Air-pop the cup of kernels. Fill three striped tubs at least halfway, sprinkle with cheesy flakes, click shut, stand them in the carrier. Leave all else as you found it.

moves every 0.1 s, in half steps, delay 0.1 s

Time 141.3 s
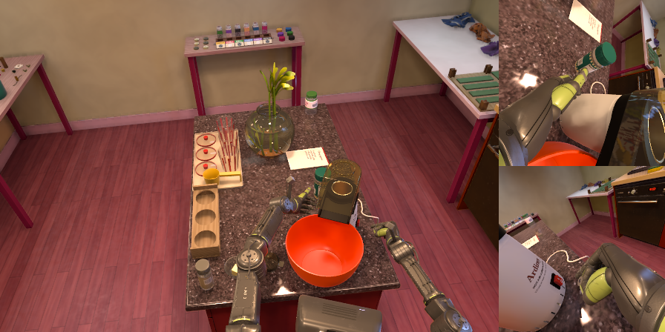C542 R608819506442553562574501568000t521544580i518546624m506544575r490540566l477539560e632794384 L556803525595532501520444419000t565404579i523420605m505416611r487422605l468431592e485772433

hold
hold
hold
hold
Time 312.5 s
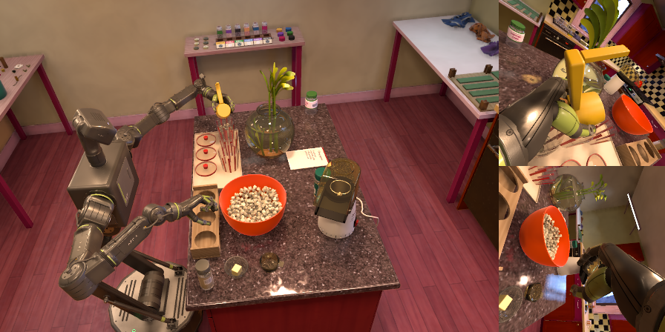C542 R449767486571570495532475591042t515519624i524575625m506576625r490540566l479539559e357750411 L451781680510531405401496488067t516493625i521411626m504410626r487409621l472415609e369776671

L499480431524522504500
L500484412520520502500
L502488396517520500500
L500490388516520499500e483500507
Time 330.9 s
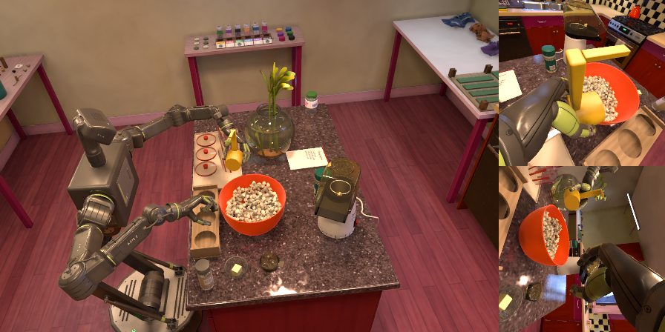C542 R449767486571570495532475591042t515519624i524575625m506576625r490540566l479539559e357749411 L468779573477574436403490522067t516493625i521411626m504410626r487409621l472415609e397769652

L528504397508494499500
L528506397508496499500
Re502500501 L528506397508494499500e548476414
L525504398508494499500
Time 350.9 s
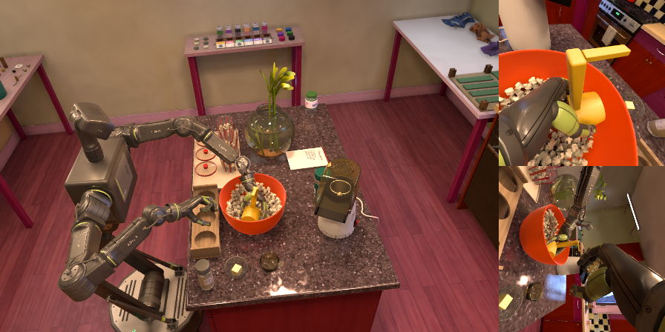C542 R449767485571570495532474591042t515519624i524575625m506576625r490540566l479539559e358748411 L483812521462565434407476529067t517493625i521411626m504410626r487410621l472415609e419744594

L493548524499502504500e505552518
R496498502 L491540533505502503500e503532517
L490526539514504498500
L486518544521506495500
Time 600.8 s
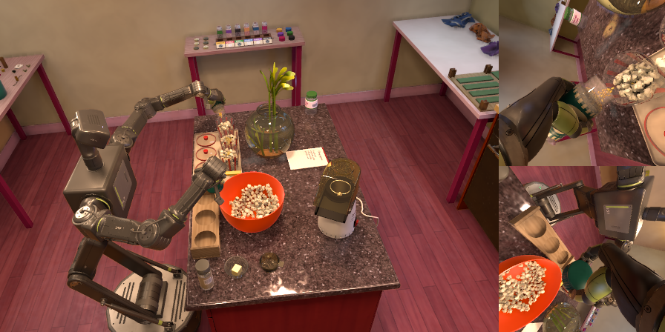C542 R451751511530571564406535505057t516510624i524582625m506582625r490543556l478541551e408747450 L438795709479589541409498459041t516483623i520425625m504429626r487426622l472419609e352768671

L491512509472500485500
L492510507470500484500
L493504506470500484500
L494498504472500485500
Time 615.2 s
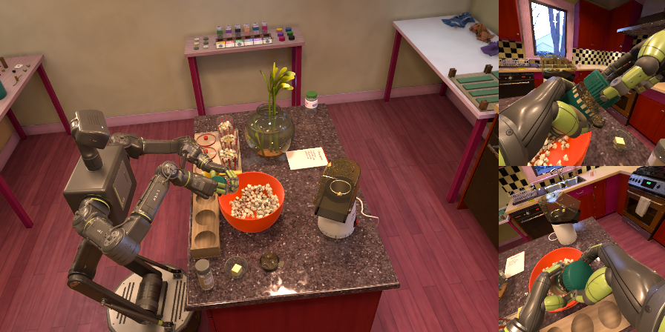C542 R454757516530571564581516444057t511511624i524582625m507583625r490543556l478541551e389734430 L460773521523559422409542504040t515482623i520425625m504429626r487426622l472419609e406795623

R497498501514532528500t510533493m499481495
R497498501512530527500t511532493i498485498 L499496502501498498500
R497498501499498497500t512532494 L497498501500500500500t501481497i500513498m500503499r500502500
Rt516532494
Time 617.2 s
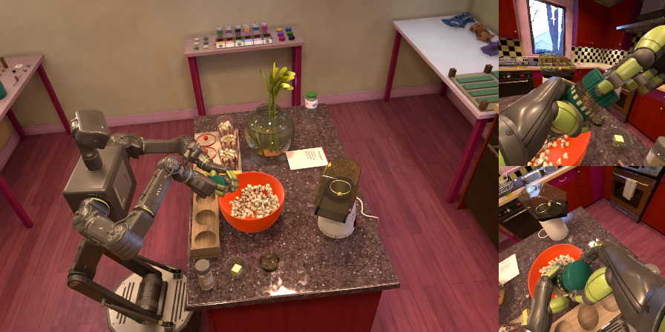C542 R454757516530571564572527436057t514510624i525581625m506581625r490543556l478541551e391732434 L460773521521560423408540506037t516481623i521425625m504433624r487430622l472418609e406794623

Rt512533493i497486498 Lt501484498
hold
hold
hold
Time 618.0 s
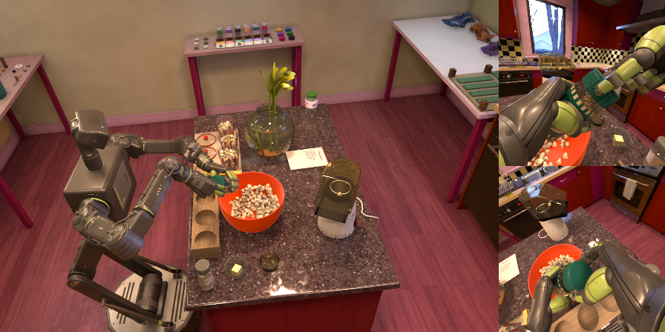C542 R454757516530571564572527436057t514510624i524581625m506581625r490543556l478541551e391732434 L460773521521560423408540506037t516481623i521425625m504433624r487430621l472418609e406794623

hold
hold
Lt500485498
hold
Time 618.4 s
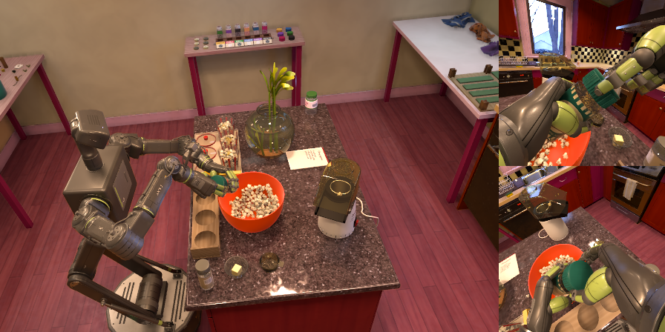C542 R454757516530571564572527436057t515510624i523581625m505581625r490543556l478541551e391732434 L460773521521560423408540506037t516481623i521425625m504433624r487431621l472418609e406794623

Rt512535492i498484498 Lt500488499i500509499m500499500r500499500l500500501
Lt500500502i500498501m500489502r500491501l501497500
Lt500514502i500485501m500479502r500482501l499490499
Lt499518501i500482500m500480501r501482501l499489498
Rt504535493 Lt499516499i500484499m500483499r500484499l500491498
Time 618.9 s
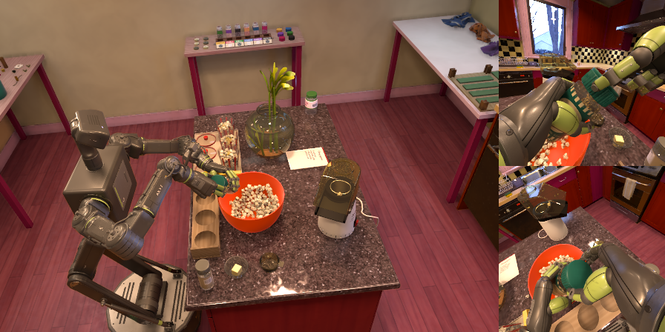C542 R454757516530571564571528436056t524510624i522582626m504580625r490543556l478541551e391732434 L460773521522560423409540505058t515490625i521415626m504418626r487418622l472411609e406794623

Rt497534493m501487497 Lt500509499i500489498r500490499l501496498
Rt495533493 Lt500502499i500497499
Rt494533493 Li500502500r500498500l500498499
Rt495533494i500483498
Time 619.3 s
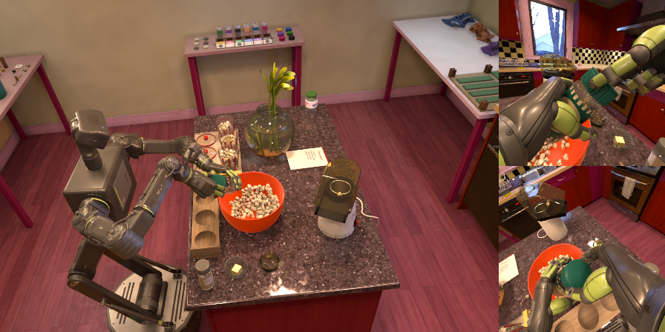C542 R454757516530571564571528435056t524511624i522583626m504580625r490543556l478541551e392732434 L460773521523559423409541505082t515501624i521403625m504406625r487405622l473407608e406795623

Rt495533494
hold
hold
Rt499534493i500483498m501484497
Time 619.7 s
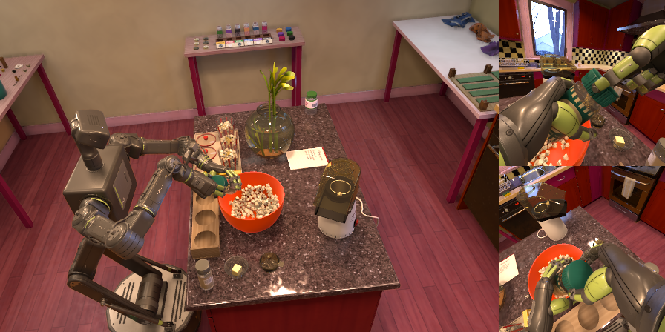C542 R454757516530571564571528435057t518510624i523582626m505581625r490543556l478541551e392732434 L460773521523559423409541505080t515501624i521405625m504405625r487405622l473407608e406795623

Rt500535492m501483496
Rt500536492i499482498
hold
L496492509
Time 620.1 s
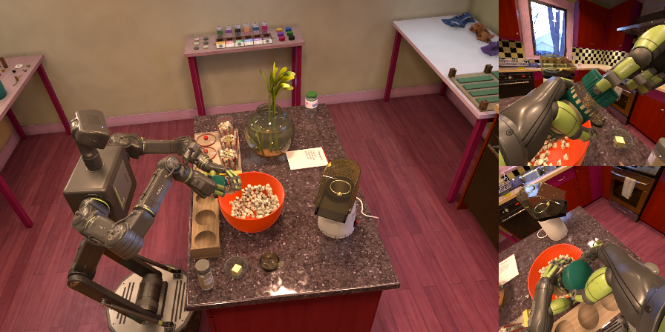C542 R454757516530571564571528435057t515510624i524582626m506582625r490543556l478541551e392732434 L460773521523559423409541505080t515501624i521405625m504405625r487405622l473407608e406795623

L491482520
L485468537
R496496500t503534493i498483498 L481456555
R493496490496494498500 L477462571504502500500
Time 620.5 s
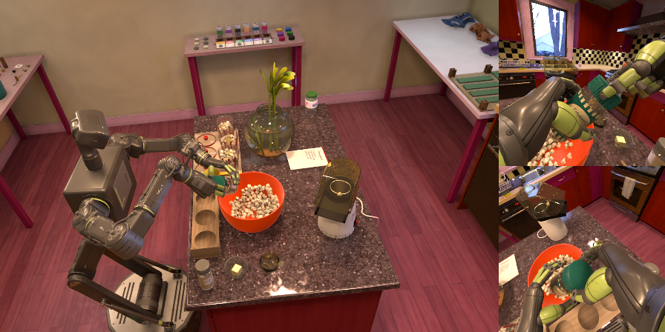C542 R454757516530571564571528435057t514510624i524582626m506582625r490543556l478541551e392732434 L459769526523559423409541504080t515501624i521405625m504405625r487405622l473407608e405793626

R490494478491490496500 L472476582510504502500
R484494462485484495500 L470494585515504505500
R478492448478478495500t503535492i499483497 L469508587521504507500e452462577
R475492438475476493500 L470516590523506508500
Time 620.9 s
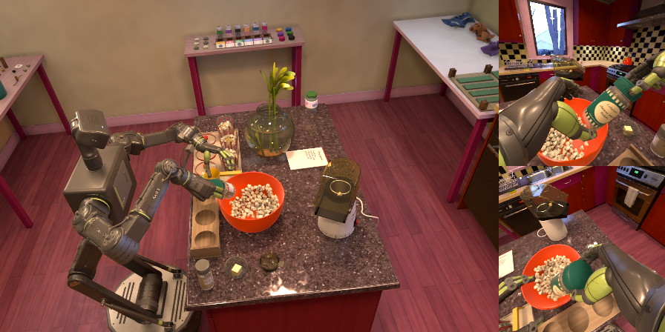C542 R452757510526575560577521440057t515510624i524582626m506582625r490543556l478541551e389734430 L453766544520566428408538510080t515501624i521405625m504405625r487405622l473407608e399786640

R474494436475474493500 L470518590523506508500
R476494436475474493500 L470520590523506508500
R477494439475474493500t502533493i498484498m500483496e454516461 L470520590524506509500
R475494438475474493500 L470520590524506509500
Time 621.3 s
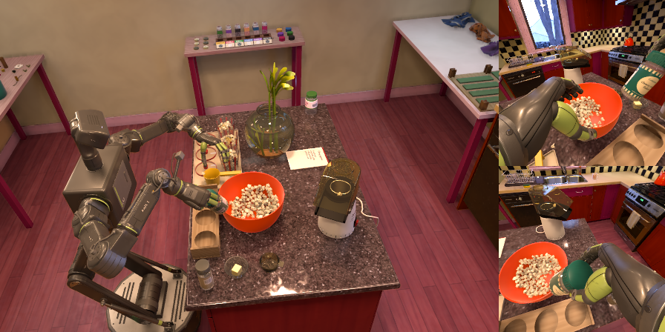C542 R447756496520585549588506454057t515510624i524582626m506582625r490543556l478541551e380738421 L447771565513579440407530519080t515501624i521405625m504405625r487405622l473407608e386780655

R475492438475474493500 L470520590523506508500
R475494438475474493500 L470520590523508508500
R475494438475474493500 L470520590524506509500
R475494438475474493500 L472520586523506508500
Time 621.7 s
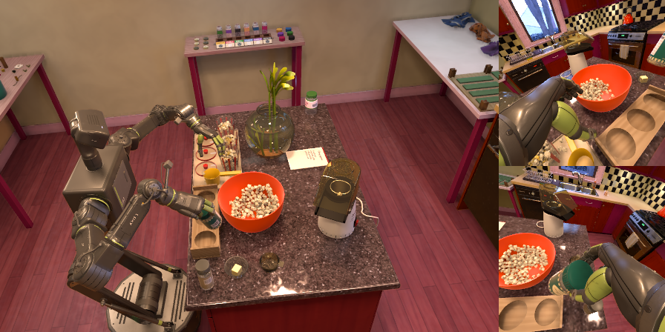C542 R442755482517592536596494472057t515510624i524582626m506582625r490543556l478541551e370742414 L440776585505589454406520528080t515501624i521405625m504405625r487405622l473407608e371774665

R475494438475474493500 L472518580521506507500
R474494437475474493500 L477514564519504506500
R474494437475474493500 L485508544514502504500
R475494438475474493500 L492504523
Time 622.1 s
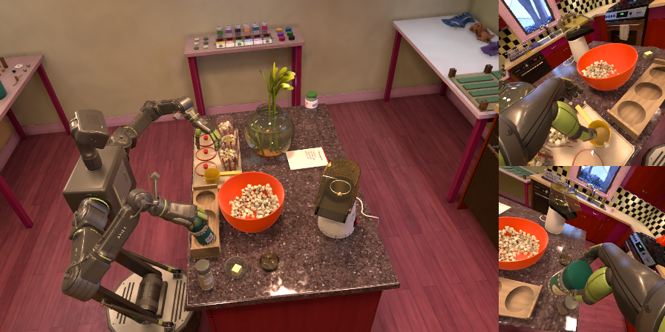C542 R436755468516596522599485493057t515510624i524582626m506582625r490543556l478541551e361748409 L435780601500594467406511534080t515501624i521405625m504405625r487405622l473407608e360770669

R475494438475474493500
R475494440475474493500
R474496442477476494500
R478496452480482495500
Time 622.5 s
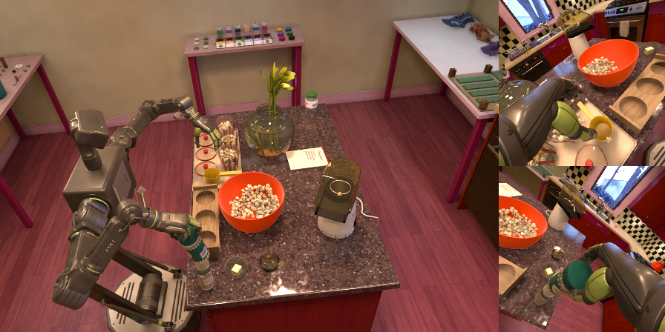C542 R432754454519598507597480516057t515510624i524582626m506582625r490543556l478541551e352754406 L435781603499595469407510534080t515501624i521405625m504405625r487405622l473407608e358770670

R484496468486486496500 L496498500
R491496485493492497500
hold
hold
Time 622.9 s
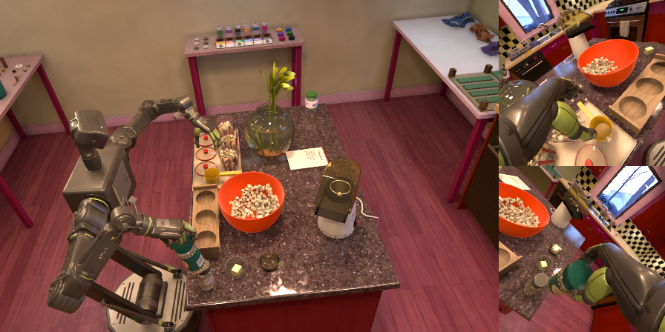C542 R429754448521598500594479526057t515510624i524582626m506582625r490543556l478541551e348757405 L435781603499595469407510534080t515501624i521405625m504405625r487405622l473407608e358770670

hold
R497498501
hold
hold
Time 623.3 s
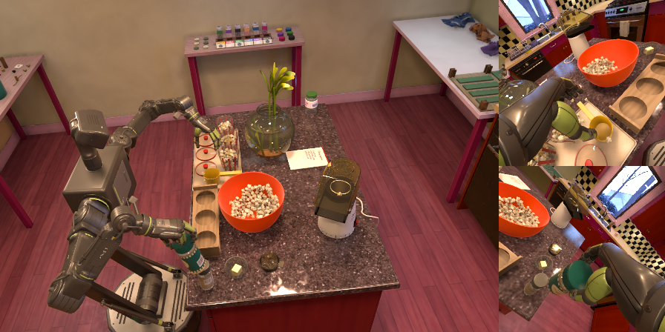C542 R429754448521598500594480526057t515510624i524582626m506582625r490543556l478541551e348757405 L435781603499595469406510534080t515501624i521405625m504405625r487405622l473407608e358770670

hold
hold
hold
hold
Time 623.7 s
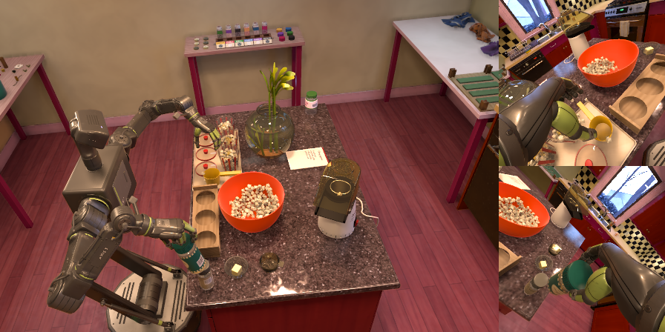C542 R429754448521598500594480526057t515510624i524582626m506582625r490543556l478541551e348757405 L435781603499595469406510534080t515501624i521405625m504405625r487405622l473407608e358770670

hold
hold
hold
hold
hold
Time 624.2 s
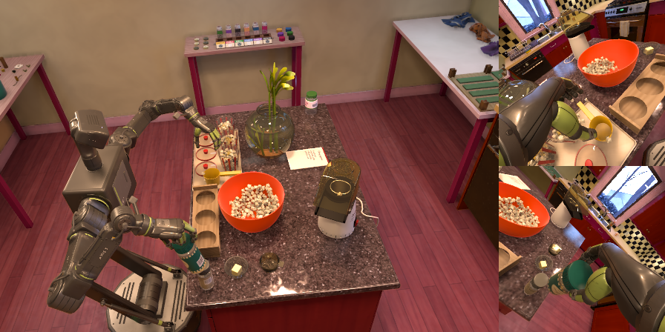C542 R429754448521598500594480526057t515510624i524582626m506582625r490543556l478541551e348757405 L435781603499595469407510534080t515501624i521405625m504405625r487405622l473407608e358770670

Lt500501500i499499500m500506499r500501500
Lt500505500i497495500m501526491r500517498l500504501
Lt500509499i495491499m501542474r501545480l503533500
Lt500510499i495491498m502540458r502551456l506553479
Lm503524460r503533450l505545456
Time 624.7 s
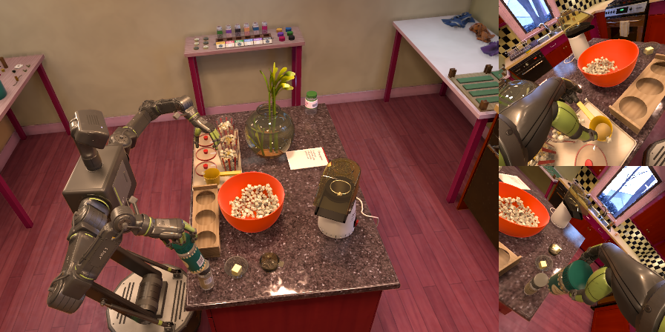C542 R429754448521598500594480526057t515510624i524582626m506582625r490543556l478541551e348757405 L435781603499595469407510534074t515505624i518400625m504432615r487426618l474417611e358770670

Lr501511469l502520454
Li500499500r501501490l500502474
Lm500501497r500500498l501499493
Lr500500498l501500498
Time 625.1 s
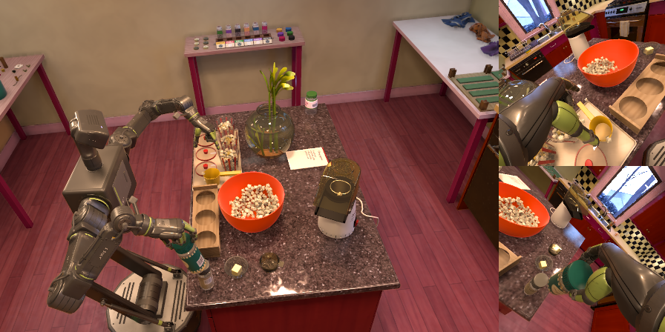C542 R429754448521598500594480526057t515510624i524582626m506582625r490543556l478541551e348757405 L435781603499595469406510534072t515512623i515394623m507456576r490460571l478462563e358770670

Ll501500498
L498498504502500501500t500495502i499510502r500500496l500499497
L501498516502498501500t500488502i499517502r500500497
L504496535504494502500t500489501i500516501
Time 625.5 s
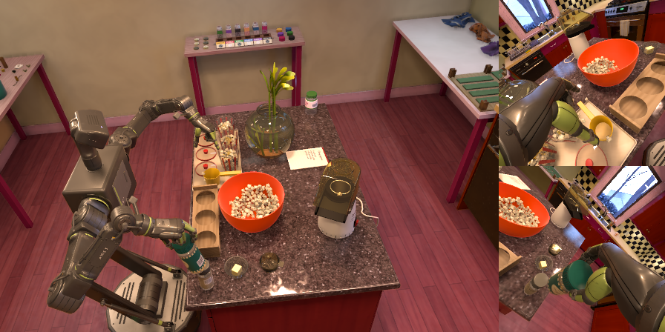C542 R429754448521598500594480526057t515510624i524582626m506582625r490543556l478541551e348757405 L435781604499595469406510534066t515510624i515400625m506456574r490460567l479461560e358770670

L509494563508486501500t500488500i500511500
L514494585512480503500t500491500i500511500
L515494597512478503500t500489500i500512500
L515494601514478502500t500489500i500512500
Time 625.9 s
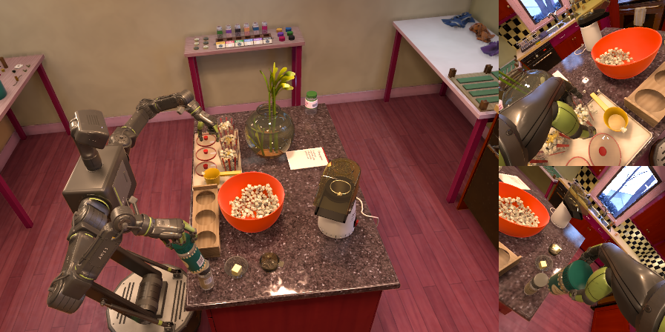C542 R429754448521598500594480526057t515510624i524582626m506582625r490543556l478541551e348757405 L438780618500597475403506523043t515495625i515417626m506456574r490460566l479461559e355768671

L516494604514478502500t500490500i500505500
L517492602514476504500t500490500i500504500
L517492602514476504500t500499500i500505500
L518494600514478502500t501486498i502519496m500500498r500500498l500500499
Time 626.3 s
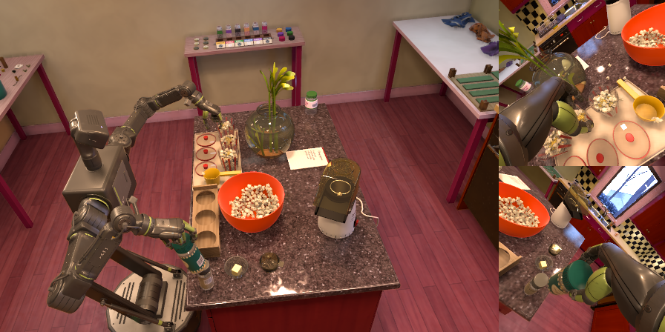C542 R429754448521598500594480526057t515510624i524582626m506582625r490543556l478541551e348757405 L442779641501599485400502507026t515483625i515426626m506456574r490460566l479461559e353766671

L520494601514478502500t500498499i500504499m499500500r500500499l500501500
L518496600514476502500t501482496i502513496m500500498r500500498l500500499
L515504593514478504500t500502501i499490502m500500501r500500501l500500501e516498499
L512516580512482503500
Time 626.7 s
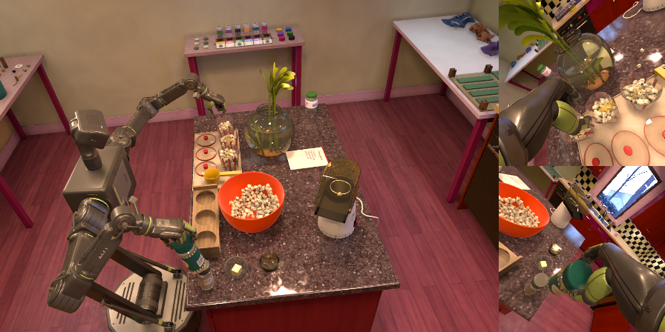C542 R429754448521598500594480526057t515510624i524582626m506582625r490543556l478541551e348757405 L447779664501600495401500490009t515472623i516439623m506456573r490460565l478461559e356767670

L509540552508488501500
L504562526506494501500
L499556511
L497538503t500501500
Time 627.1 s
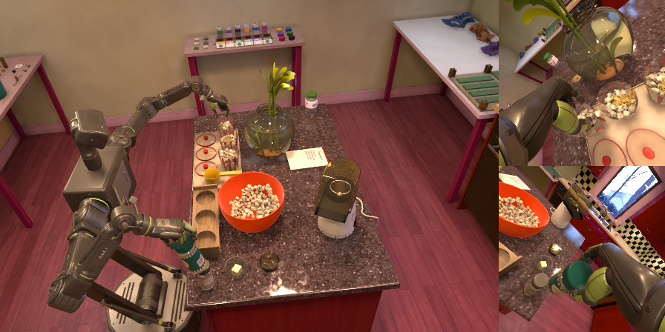C542 R430754448521598500594480526057t515510624i524582626m506582625r490543556l478541551e348757405 L449789674499600500402499482020t515478625i515428625m506457574r490460566l478461560e355767671

L496520498
hold
hold
hold
hold
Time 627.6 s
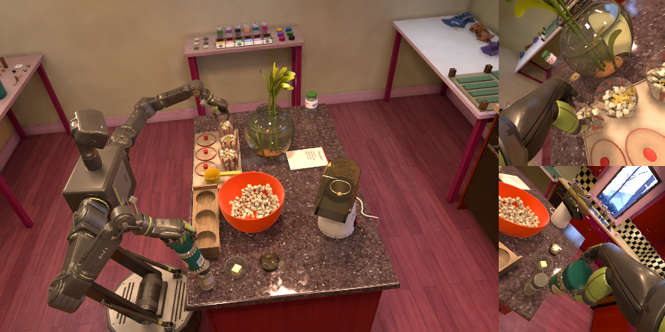C542 R429754448521598500594480526057t515510624i524582626m506582625r490543556l478541551e348757405 L449793675499600500402499482021t515479625i515428625m506457574r490460566l478461560e353767671

hold
L499496497
L500494496
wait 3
L496504498
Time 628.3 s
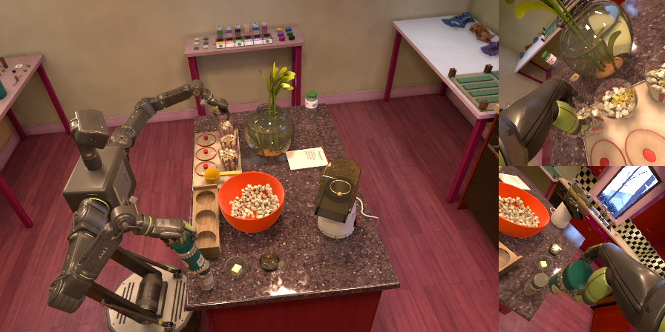C542 R429754448521598500594480526057t515510624i524582626m506582625r490543556l478541551e348757405 L449793674499600500402499482021t515479625i515428625m506457574r490460566l478461560e353768671

L498512499
L498522499
L498530499
L498536499
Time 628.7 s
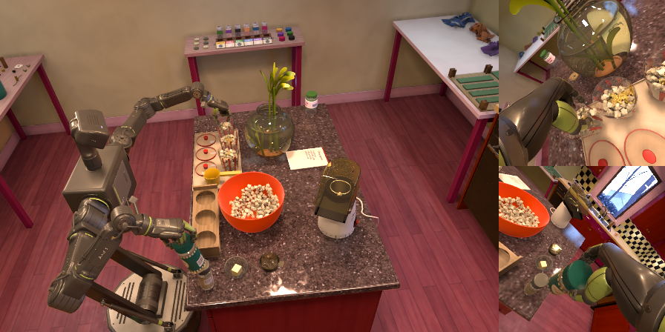C542 R429754448521598500594480526057t515510624i524582626m506582625r490543556l478541551e348757405 L449797674499600500402499482021t515479625i515428625m506457574r490460566l478461560e352768671

L498534499
L498530499
L498524499
L498516499
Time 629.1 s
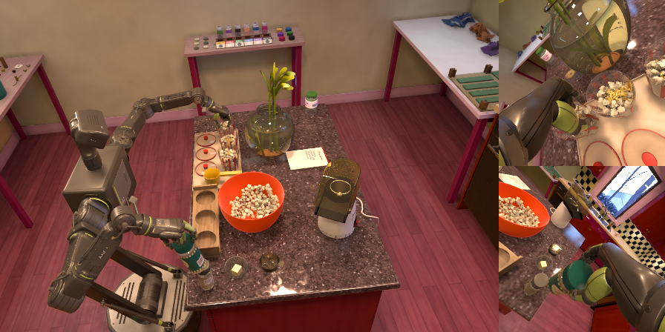C542 R429754448521598500594480526057t515510624i524582626m506582625r490543556l478541551e348757405 L449804674499600500402499482021t515479625i515428625m506457574r490460566l478461560e350768671

L498510499
hold
hold
hold
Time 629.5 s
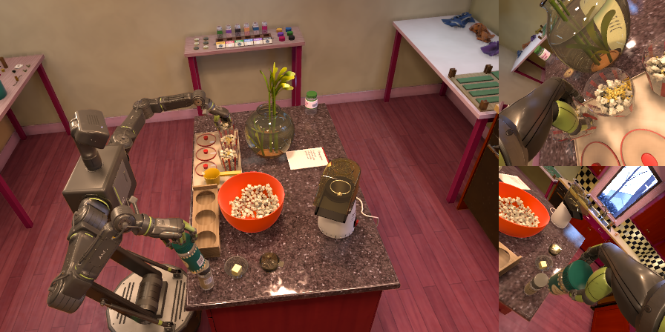C542 R429754448521598500594480526057t515510624i524582626m506582625r490543556l478541551e348757405 L449807674499600500402499482021t515479625i515428625m506457574r490460566l478461560e350768671

Lt500487500i501512500
hold
Lt500493500i500507500
Lt500494498i500506498m500500499r500500499l501500499
Lt500498500i500503500m500500501r500500499l501500500
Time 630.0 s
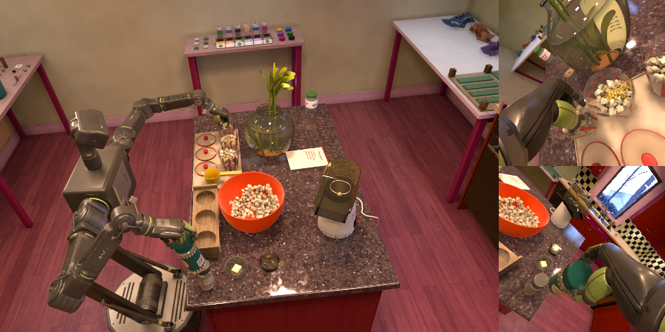C542 R429754448521598500594480526057t515510624i524582626m506582625r490543556l478541551e348757405 L449806674499600500402499482005t515468625i516438626m506457574r490460566l478461560e350768671

Lt500496499i500504499m500500499l500500499
Lt501495499i501506499m500500497r500500497l500500498
Lt500501500i500499500m499500500r500500501l500500501
Lt500497499i500502499m500500501r500500501l501500500
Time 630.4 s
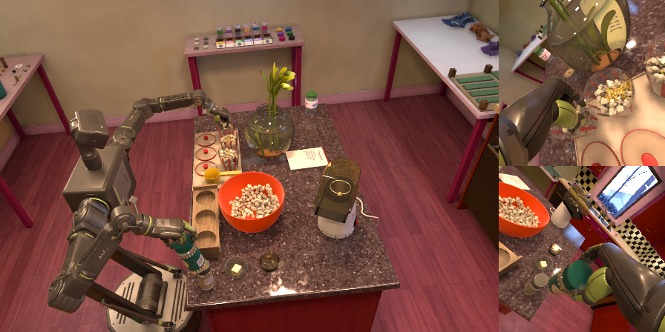C542 R429754448521598500594480526057t515510624i524582626m506582625r490543556l478541551e348757405 L449806674499600500402499482000t515464624i516442625m506456573r490460565l479461559e350768671

Lt500495499i500504499m500500498r500499498l500499498
Lr500500497l501500497
Lr500500497l501500497
Lt499505501i499495501m500500502r500500502l500501502
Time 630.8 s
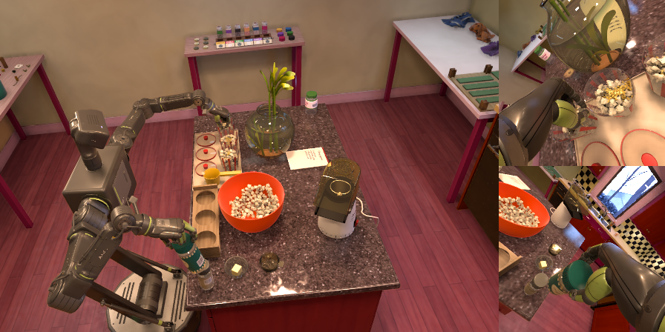C542 R429754448521598500594480526057t515510624i524582626m506582625r490543556l478541551e348757405 L449806674499600500402499482000t516461623i516445624m506456571r490459563l479460557e350768671

Lm500501503r500500502l500500503
Lt499505501i499495501m500500502r500500502
Lm500500502r500500502
hold
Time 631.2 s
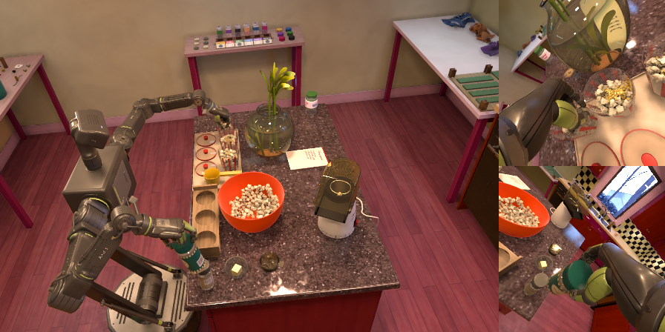C542 R429754448521598500594480526057t515510624i524582626m506582625r490543556l478541551e348757405 L449806674499600500402499482001t515465624i516441625m506457573r490460565l479461559e350768671

hold
hold
hold
hold
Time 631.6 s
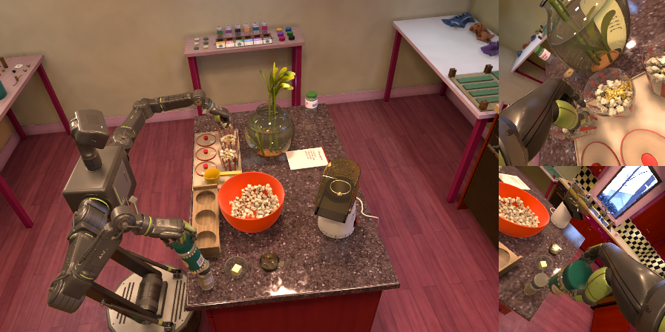C542 R429754448521598500594480526057t515510624i524582626m506582625r490543556l478541551e348757405 L449806674499600500402499482001t515465624i516441625m506457574r490460566l479461559e350768671

hold
L497494501
L497490501
L497486503
